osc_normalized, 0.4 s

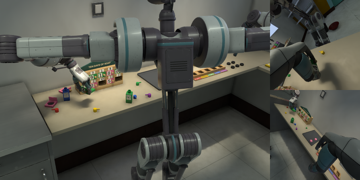R 386 -512 326, -1 0 -100, 67 74 0, 44, tips 21 13 153, 21 102 155, 9 54 93. L 412 396 102, 17 -14 -98, 64 76 0, 31, tips 22 -23 153, 22 -92 154, 9 -55 78. Camera -1004 349 897, 85 -16 -49, -18 -98 2

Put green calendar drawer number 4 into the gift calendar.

[0.000, 0.000, 0.000, 0.000, 0.000, 0.000, 0.25, 0.000, 0.000, 0.000, 0.000, 0.000, 0.000, 0.000, 0.000, 0.000, 0.096, -0.094, 0.091, 0.000, 0.005, 0.792, 0.74, 0.000, 0.000, 0.000, 0.000, 0.000, 0.000, 0.000, 0.000, 0.000]
